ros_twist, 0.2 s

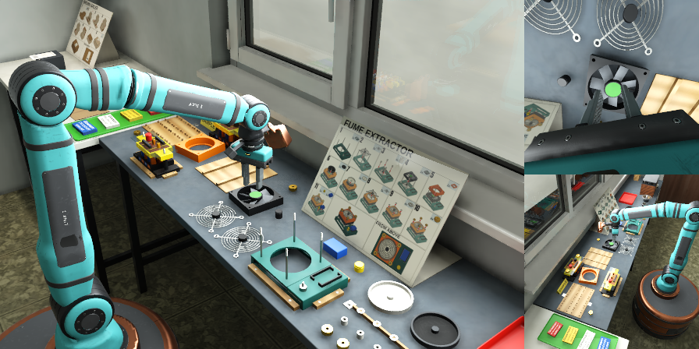R 589 135 74, 0 1 -100, -65 76 1, 33. Base. Camera 180 -1197 894, 27 83 -49, 95 -32 -2

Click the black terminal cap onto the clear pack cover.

twist: {linear: {x: 0.103, y: -0.213, z: -0.042}, angular: {x: -0.03, y: -0.03, z: 0.20}}
gripper: {position: 0.033}
cmd_vel: {linear: {x: 0.000, y: 0.000}, angular: {z: 0.00}}
